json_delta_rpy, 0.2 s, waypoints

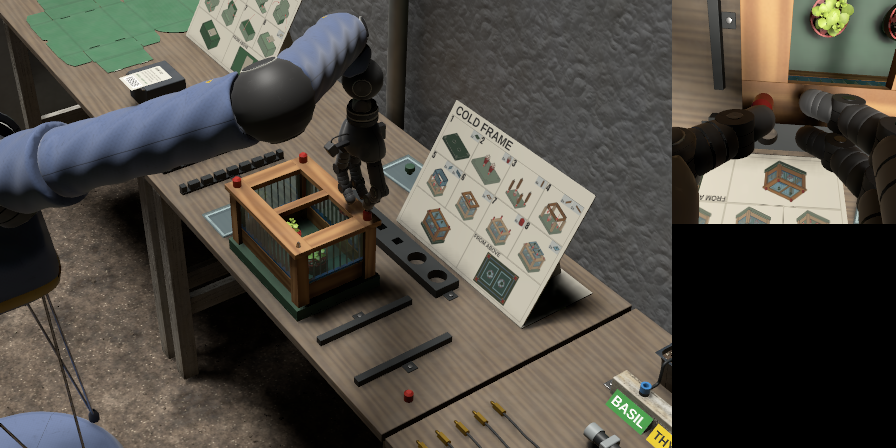R 716 -378 992, 0 -2 -100, -1 100 -2, 16, tips 0 -18 174, 15 21 178, -15 20 178. Base. Camera -245 -1785 2237, 43 67 -61, 84 -54 -1

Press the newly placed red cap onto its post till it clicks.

{"arm": {"position": {"x": -0.6, "y": 2.8, "z": 3.8}, "rotation": {"roll": 1.3, "pitch": 0.1, "yaw": 0.2}, "grip": 0.18, "thumb": {"thumb_x": 0.0, "thumb_y": -11.0, "thumb_z": 5.0}, "index": {"index_x": 0.0, "index_y": 1.0, "index_z": 0.0}, "middle": {"middle_x": 0.0, "middle_y": 1.0, "middle_z": 0.0}}, "base": {"forward": 0.0, "left": 0.1, "turn_left": 0.0}}
